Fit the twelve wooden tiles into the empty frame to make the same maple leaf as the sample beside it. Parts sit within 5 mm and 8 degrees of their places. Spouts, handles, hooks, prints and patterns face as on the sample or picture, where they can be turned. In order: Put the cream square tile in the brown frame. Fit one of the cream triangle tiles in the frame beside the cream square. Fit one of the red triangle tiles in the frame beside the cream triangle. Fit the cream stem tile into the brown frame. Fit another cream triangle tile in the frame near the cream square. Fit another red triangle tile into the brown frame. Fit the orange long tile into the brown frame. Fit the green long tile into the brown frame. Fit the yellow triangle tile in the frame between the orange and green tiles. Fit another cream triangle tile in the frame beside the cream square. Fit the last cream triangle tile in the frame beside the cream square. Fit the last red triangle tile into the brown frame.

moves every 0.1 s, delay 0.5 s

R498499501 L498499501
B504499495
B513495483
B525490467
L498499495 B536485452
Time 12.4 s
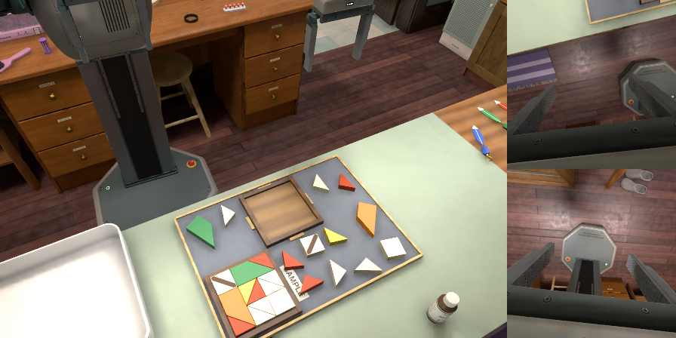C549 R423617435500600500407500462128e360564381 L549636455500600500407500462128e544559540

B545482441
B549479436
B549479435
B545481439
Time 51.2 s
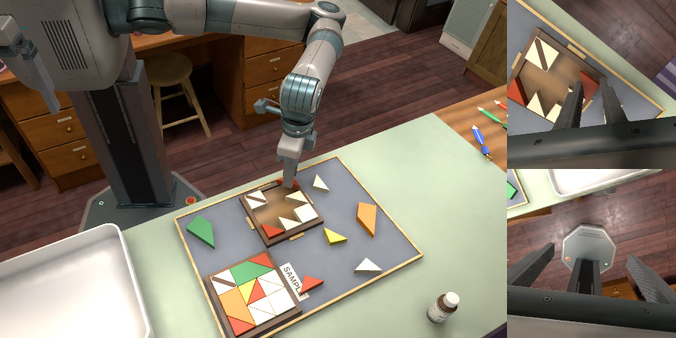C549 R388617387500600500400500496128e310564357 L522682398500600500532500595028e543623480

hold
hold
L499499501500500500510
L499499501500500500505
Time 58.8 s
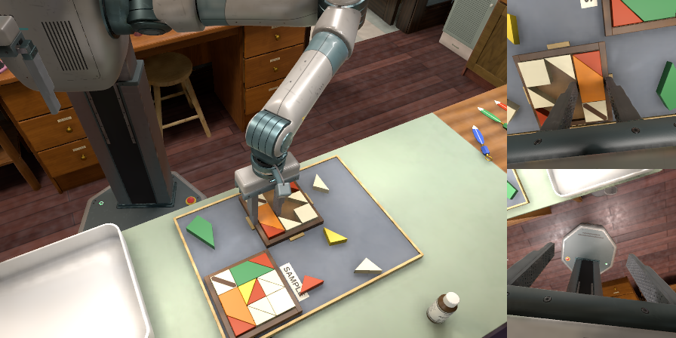C549 R388617387500600500400500496128e310564357 L506686373500600500410500456048e545592445

L482481499500494500500
L465491495500487500506
L445497490500479499500e484467448
L431498487500474500500
L422499486500472500500
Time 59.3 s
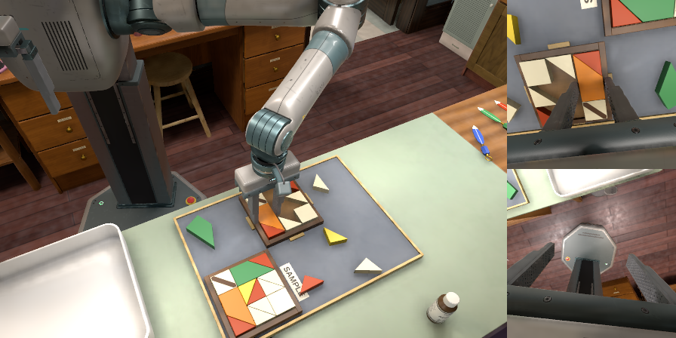C549 R388617387500600500400500496128e310564357 L506684373500600500410500456047e545592445

L428501488500474501500
L442503492500479501500e464471441
L461509495500485501500e471478457
L480516498e477485469
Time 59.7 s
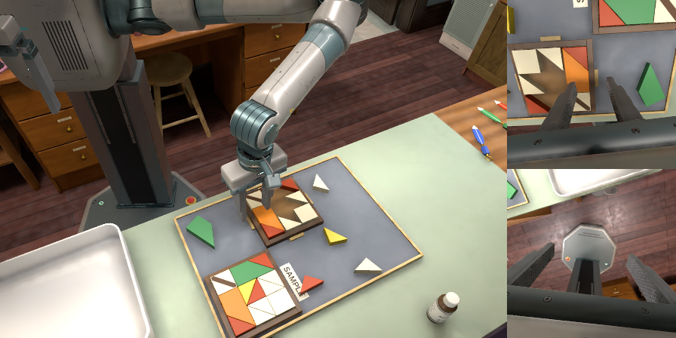C549 R388617387500600500400500496128e310564357 L497680372500600500417500445053e543585438

L492520500e483491478
L498519501e488494484
L499513501e492497489
Le495498493
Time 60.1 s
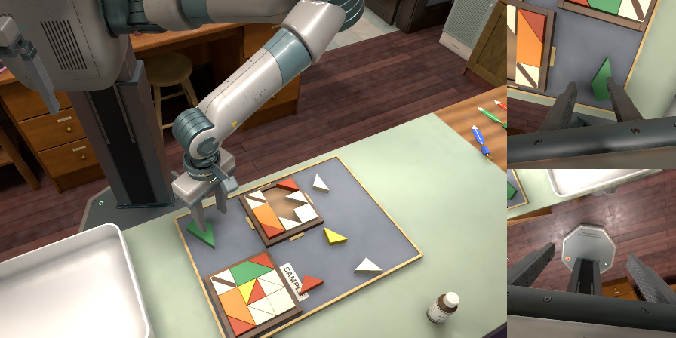C549 R388617386500600500400500496128e310564357 L476680367501600500434501424053e532573414

hold
hold
hold
hold
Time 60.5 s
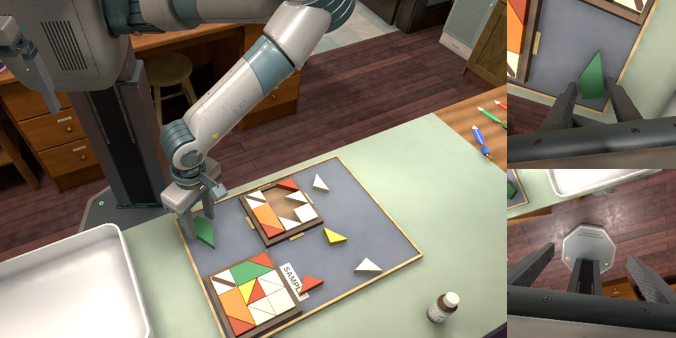C549 R388617387500600500400500496128e310564357 L469686366500600500442501418053e525569405

hold
L500500501
hold
hold
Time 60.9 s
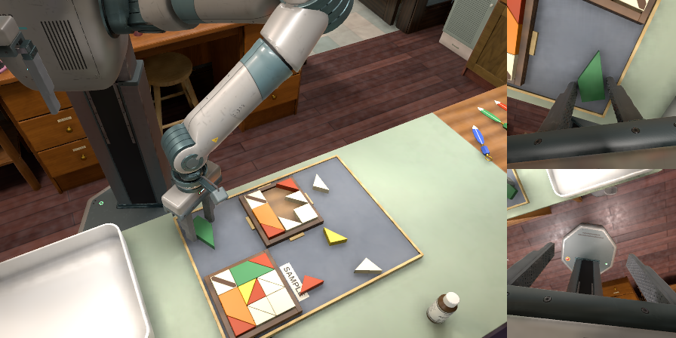C549 R388617387500600500400500496128e310564357 L468688366500600500442500418053e524568404

L499499501500500500484
hold
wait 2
L504492504500496500500
L513479509500490500493
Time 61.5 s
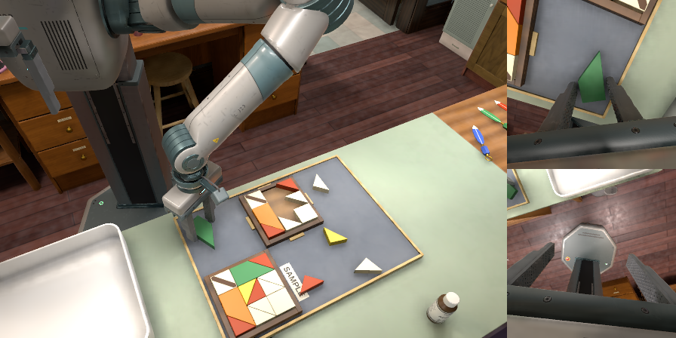C549 R388617387500600500400500496128e310564357 L469688366500600500442500419053e524568404

L529469517499479500500
L546465527499468499504
L556473533500460499500
L558484535501459500500e539536583
L554494532501461500500e533552577
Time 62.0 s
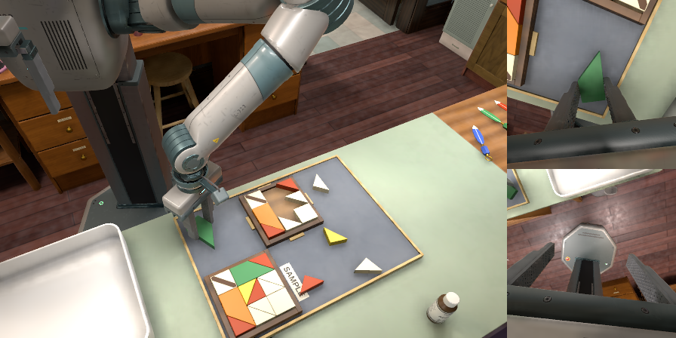C549 R388617387500600500400500496128e310564357 L469688366500600500442500418042e524568405

L544500526501467499500e525557564
L535503521501474498500
L528504517501479498500
L525505515501482499500e504589536
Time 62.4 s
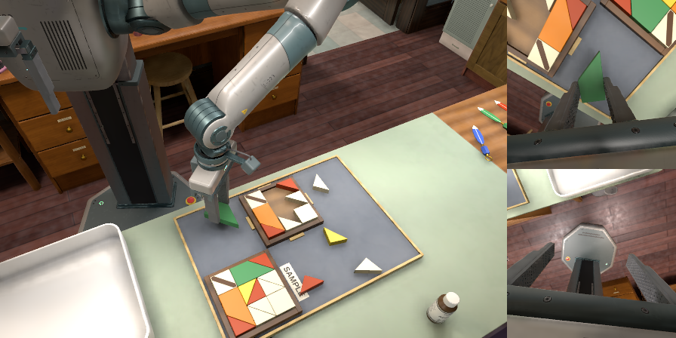C549 R388617387500600500400500496128e310564357 L480679372500600499465499406042e535569426

L524505515500482499500e498591534
L526508517501482499500
L528509518501481499500
L522508515501485499500
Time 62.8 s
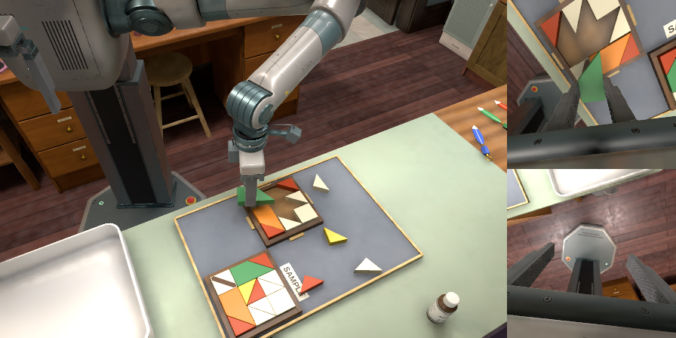C549 R388617387500600500400500496128e310564357 L498677382499600499511499401042e545588451

L514505509
hold
hold
hold
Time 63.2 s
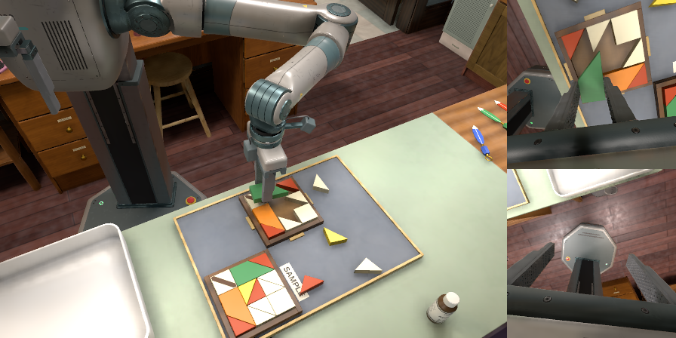C549 R388617387500600500400500496128e310564357 L506679387499600499531500405042e545618463

hold
L499499502500499500500
L499501502
L499504501
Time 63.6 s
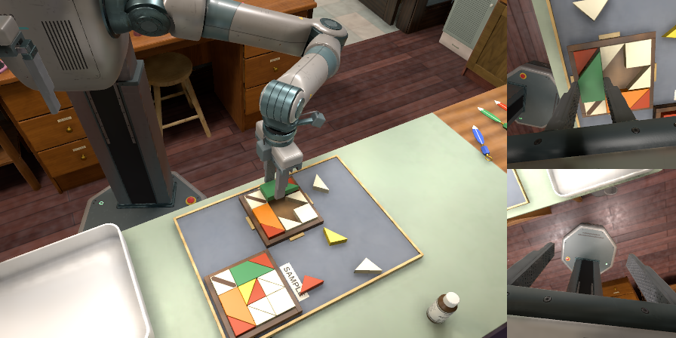C549 R388617387500600500400500496128e310564357 L512682390499600500544500410042e543628468

L499507501
L499509501
L499509502
L499507502
L499504502
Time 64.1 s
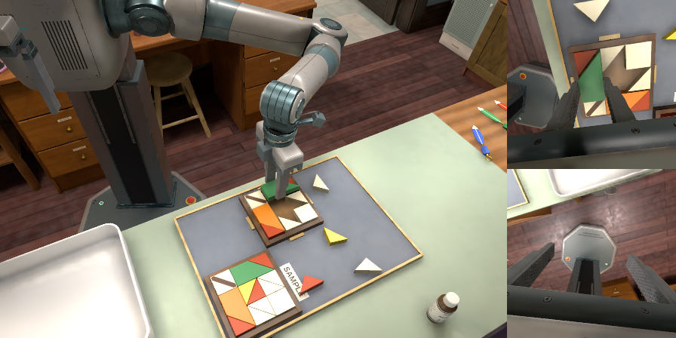C549 R388617387500600500400500496128e310564357 L512682390500600500544500410042e543628468

L498502502
hold
hold
hold
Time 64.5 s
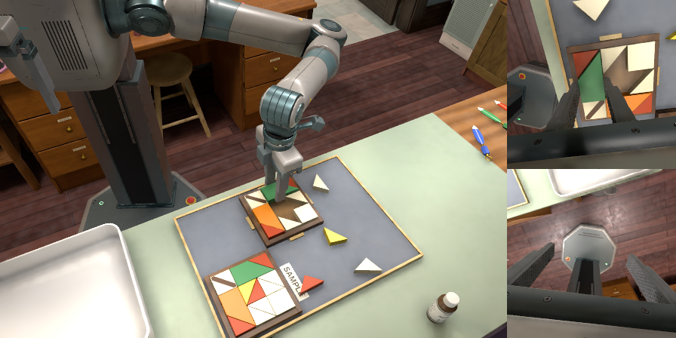C549 R388617387500600500400500496128e310564357 L512685390500600500544501410042e543629469

L499499501500500500510
L499499501500500500505
hold
hold
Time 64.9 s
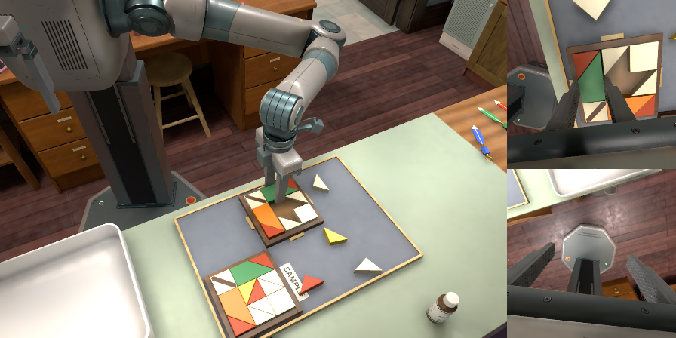C549 R388617387500600500400500496128e310564357 L512686391500600500544500410042e542630469

L500496501
L501485500500501500500
L504475497500504499500
L512476488499511499500
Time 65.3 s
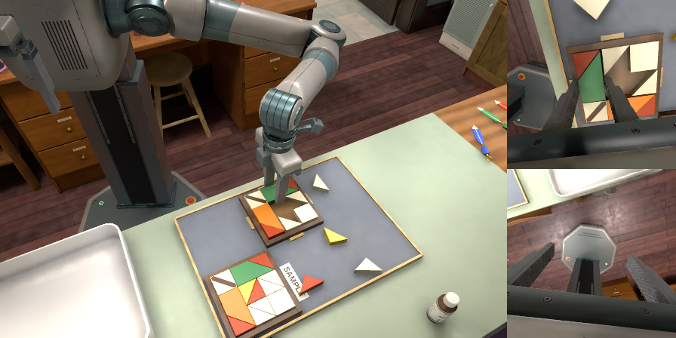C549 R388617387500600500400500496128e310564357 L512686391500600500544500410047e542630469

L521485479500520500493
L530493470500528500500
L536498466500533500500
L538498464499534500500
L538498464499534500500e502407464
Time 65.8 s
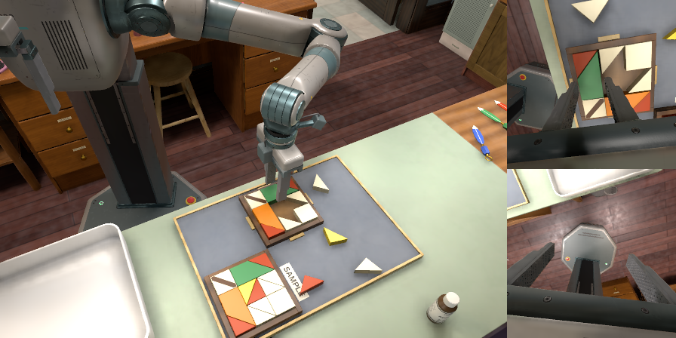C549 R388617387500600500400500496128e310564357 L513683390500600500543500410047e543628469

L539499464499534500500e496407458
L539501463499535499500e490425451
L536510463499534499500
L533518466498531499500
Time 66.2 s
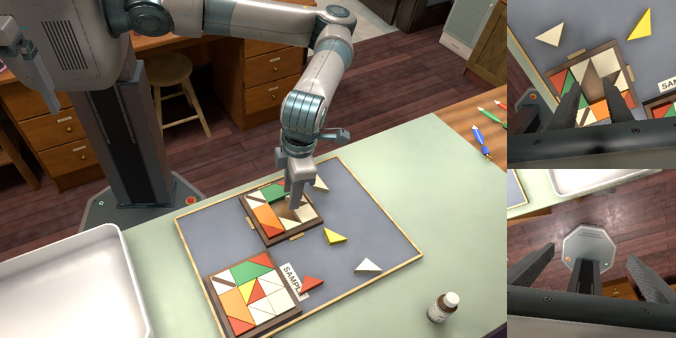C549 R388617387500600500400500496128e310564357 L523680380500600501511501401040e545617462

L523521476499522500500
L514518487499513500500
L505511495499506500500
hold
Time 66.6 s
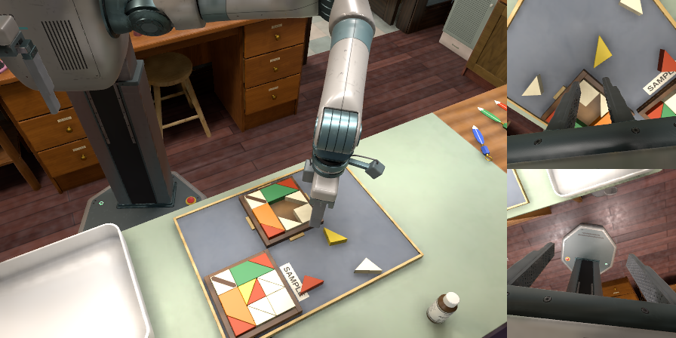C549 R388617387500600500400500496128e310564357 L537680368500600501472501404040e545588450

hold
hold
hold
L499499502500500500484
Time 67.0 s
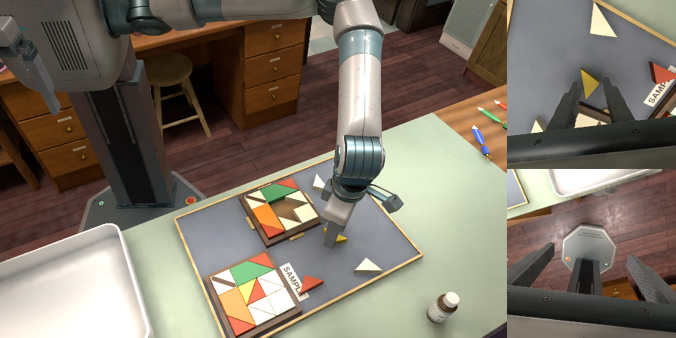C549 R388617386500600500400500496128e310564357 L544687359500600501449501414040e542582437

hold
hold
hold
L498497502500501500500
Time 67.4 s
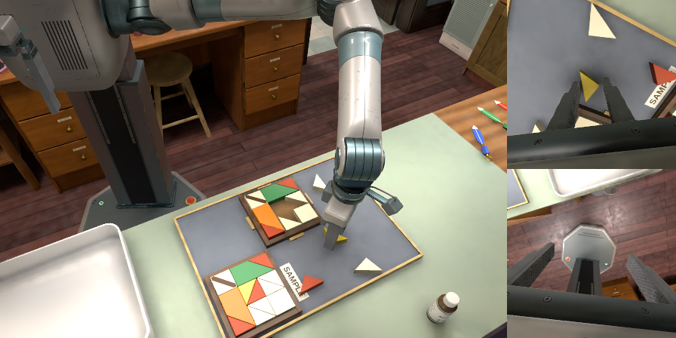C549 R388617387500600500400500496128e310564357 L545688359500600500448500415040e542582436

L492486505500508500493
L484474510500517500500
L472468519500532500504
L460470528500546500500
L453480533500555500500
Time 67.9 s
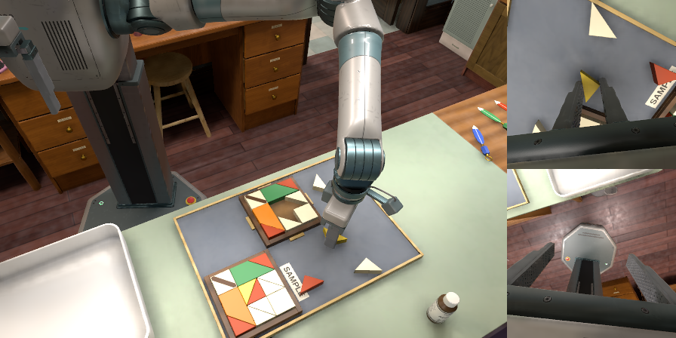C549 R388617387500600500400500496128e310564357 L545688359500600500448500415029e542583436

L449489535500559500500
L449499535501560500500
L450505534501559500500
L458509530501550500500
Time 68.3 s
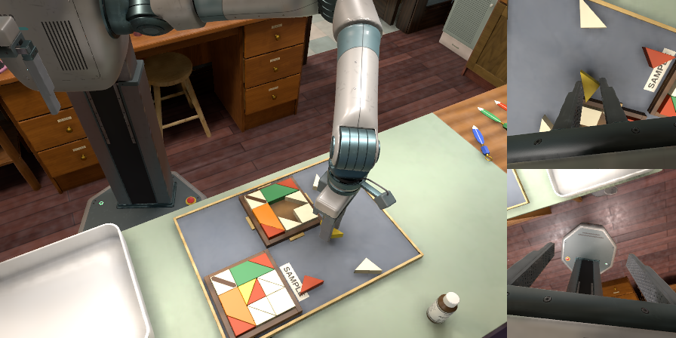C549 R388617386500600500400500496128e310564357 L542683361500600500439500421028e543583442

L467511523500538500500
L480508515500523500500
hold
hold
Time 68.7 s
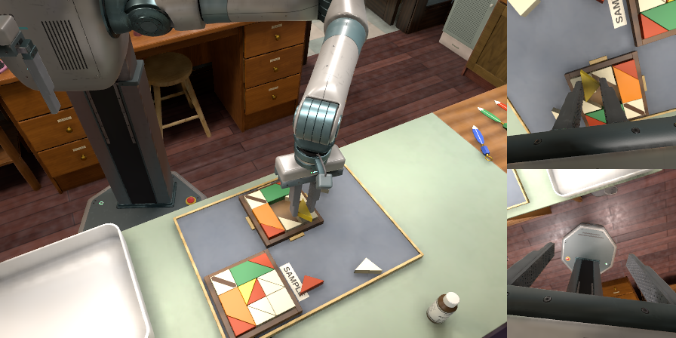C549 R388617387500600500400500496128e310564357 L524677372500600499402500480028e546594454

hold
hold
L500501501
L499503501
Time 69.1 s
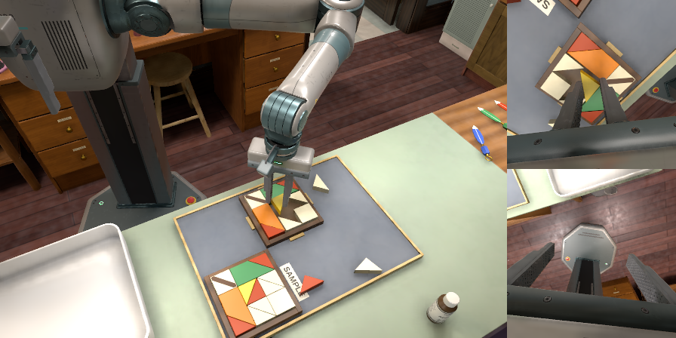C549 R388617387500600500400500496128e310564357 L513680380500600500404501530028e547604458

L499506502
L499508502
L498507502
L498505502
L497502502
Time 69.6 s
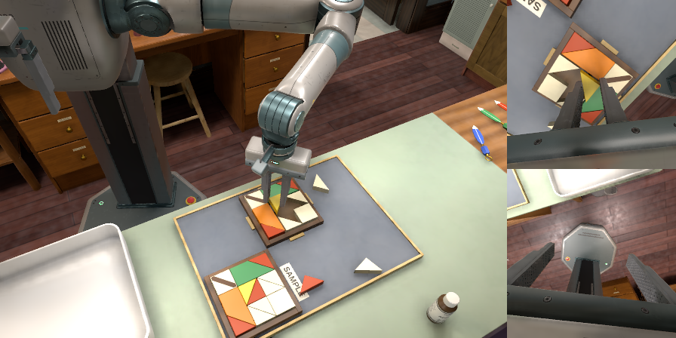C549 R388617387500600500400500496128e310564357 L512681381500600500405500532028e547604458

hold
hold
hold
hold
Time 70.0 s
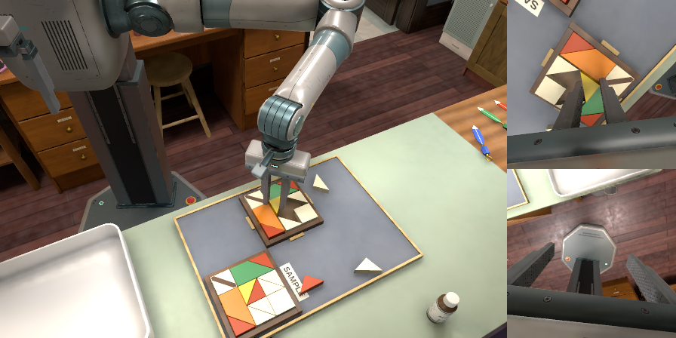C549 R388617387500600500400500496128e310564357 L512684381500600500405500532028e547602457

L499499501500500500510
L499499501500500500505
L501497502500499500500
L507490507500494500500e500538516
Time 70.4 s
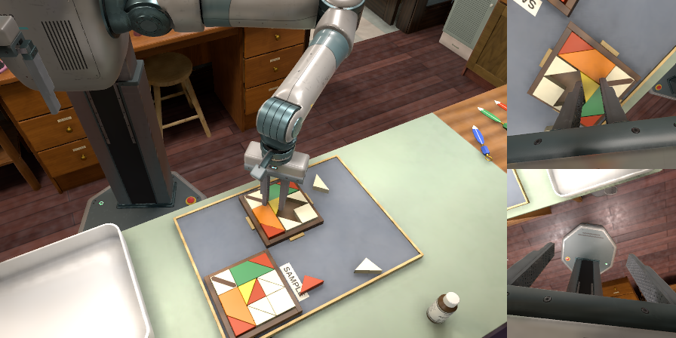C549 R388617387500600500400500496128e310564357 L511685381500600500405500532028e546600457

L516483512500487500500e498558526
L532484521500475500500e494567537
L547489530500464500506e489563542
L557496537500456500500e486553545
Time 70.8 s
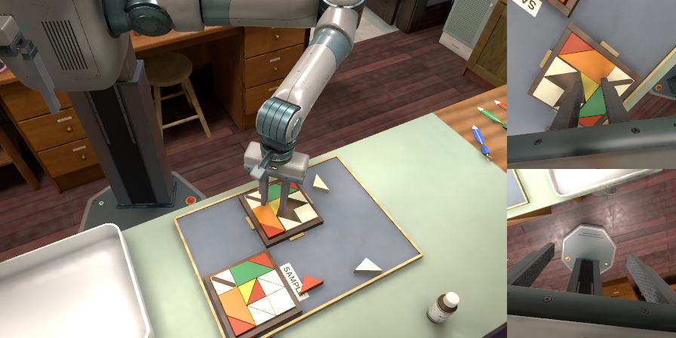C549 R388617387500600500400500496128e310564357 L511685381500600500405500532033e546599456

L559499539501454500500e488532544
L551500534501461499500e492511535
L539500526501470499500e495503524
L523508515501482498500e497502514
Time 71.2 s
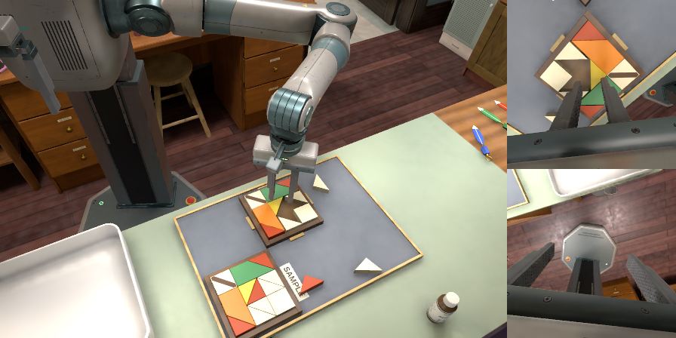C549 R388617387500600500400500496128e310564357 L518680384500600500401500515033e546615463

L511516508e498502507
L503520503
L500517502
L499510501
